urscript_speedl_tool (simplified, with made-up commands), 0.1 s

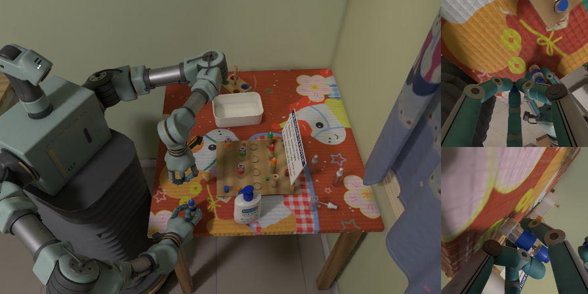R -132 1077 603, 29 41 87, 11 -91 39, 29, tips 0 28 102, 20 7 151, -17 4 150. L -152 970 669, 0 100 1, 98 0 -20, 7, tips 0 11 146, 10 -6 146, -11 -6 146. Base. Camera 1102, -2 77 64, 100 3 0

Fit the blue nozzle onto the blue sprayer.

right: speedl(in_tool([0.000, 0.000, 0.000, 0.00, 0.00, 0.00]), a=5)
right: rq_move(230)
right: set_thumb([0.000, 0.000, 0.000])
right: set_index([0.000, 0.000, 0.000])
right: set_middle([0.000, 0.000, 0.000])
left: speedl(in_tool([-0.101, 0.074, 0.064, 0.00, 0.00, 0.00]), a=5)
left: rq_move(255)
left: set_thumb([0.000, 0.000, 0.000])
left: set_index([0.000, 0.000, 0.000])
left: set_middle([0.000, 0.000, 0.000])
set_base([0.000, 0.000, 0.00])
